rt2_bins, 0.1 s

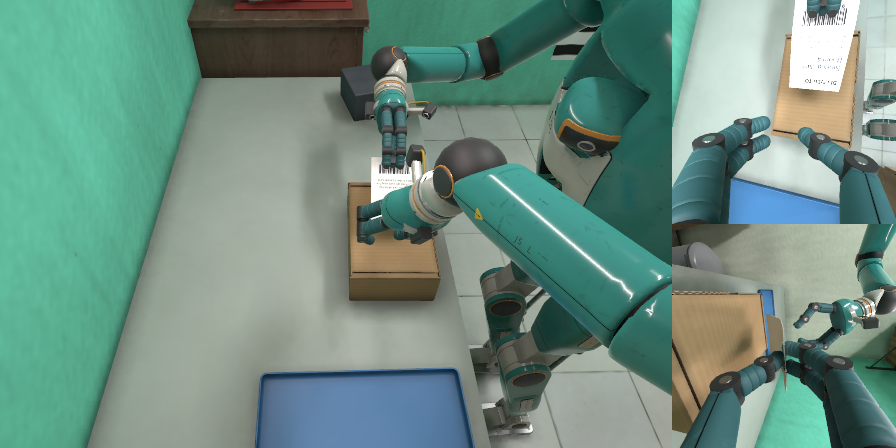R 406 -21 958, 4 98 -21, 0 21 98, 0, tips 0 -7 144, 12 6 146, -12 6 146. L 433 143 970, 26 -41 -88, -97 -8 -25, 30, tips 0 24 145, 12 -23 146, -12 -22 146. Base. Camera 514 585 1500, -1 -65 -76, -100 2 0

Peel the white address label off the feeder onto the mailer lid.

0 129 130 127 127 127 131 255 128 128 128 128 128 128 128 128 128 128 128 128 128 128 128 194 128 128 128 128 128 128 128 128 128 128 128 128
